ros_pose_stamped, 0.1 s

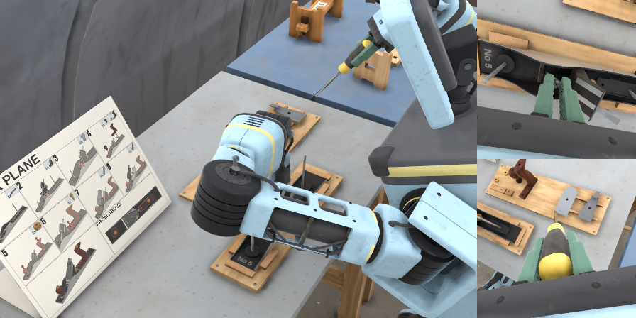R 417 -298 264, 53 37 -77, 57 -82 0, 29. L 425 119 88, 0 0 -100, 0 -100 0, 10. Base. Camera -51 990 1025, 42 -65 -63, -84 -54 0
right_pose: {position: {x: 0.4174, y: -0.2981, z: 0.2641}, orientation: {x: -0.897, y: -0.280, z: -0.326, w: 0.102}}
right_gripper: {position: 0.0292}
left_pose: {position: {x: 0.4249, y: 0.1186, z: 0.0881}, orientation: {x: 1.000, y: 0.002, z: 0.000, w: 0.000}}
left_gripper: {position: 0.0098}
base: {forward: 0.0000, left: 0.0000, turn_left: 0.000}

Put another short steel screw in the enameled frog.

right_pose: {position: {x: 0.4177, y: -0.2981, z: 0.2647}, orientation: {x: -0.897, y: -0.280, z: -0.327, w: 0.103}}
right_gripper: {position: 0.0000}
left_pose: {position: {x: 0.4268, y: 0.1175, z: 0.0801}, orientation: {x: 1.000, y: 0.002, z: 0.000, w: 0.000}}
left_gripper: {position: 0.0063}
base: {forward: 0.0000, left: -0.0002, turn_left: 0.000}
